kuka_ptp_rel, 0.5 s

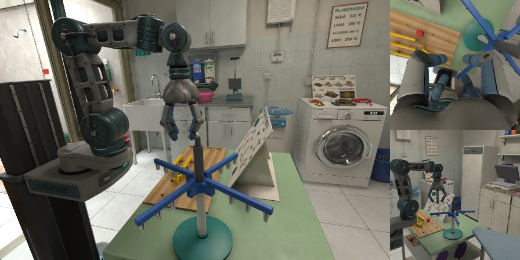R joints 8 -16 -15 116 1 79 126, 477 11 285, 0 0 -100, -47 -88 0, 53, tips 0 -36 157, 36 0 157, 0 36 157, -36 0 157. Torso joints 593. Base. Camera 676 -520 471, -28 91 -30, 96 28 -5

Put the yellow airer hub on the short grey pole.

PTP_REL {A1 -6.61, A2 -8.90, A3 -2.58, A4 19.49, A5 1.32, A6 -16.85, A7 -1.54}
GRIP(60.8)
SET_thumb({thumb_x 0.0, thumb_y -5.1, thumb_z 0.1})
SET_index({index_x 2.9, index_y 0.0, index_z 0.1})
SET_middle({middle_x 0.0, middle_y 2.9, middle_z 0.1})
SET_ring({ring_x -4.6, ring_y 0.0, ring_z 0.1})
